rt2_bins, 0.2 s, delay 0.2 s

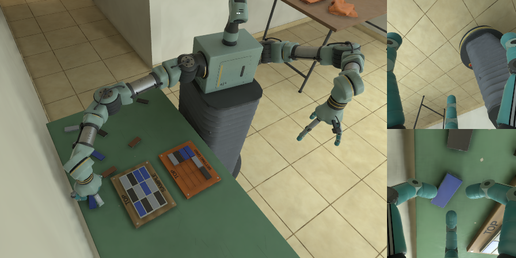R 348 -729 823, 0 0 -100, 14 99 0, 45, tips 0 -31 133, 26 15 133, -26 15 133. L 533 129 1077, 0 0 -100, 0 -100 0, 142, tips 0 82 147, 71 -41 147, -71 -41 147. Base. Camera 910 -632 1830, -56 32 -76, 41 91 8

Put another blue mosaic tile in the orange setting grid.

0 129 128 119 128 128 128 174 128 128 128 128 128 128 128 128 128 128 128 128 128 128 128 0 128 128 128 128 128 128 128 128 128 128 128 128
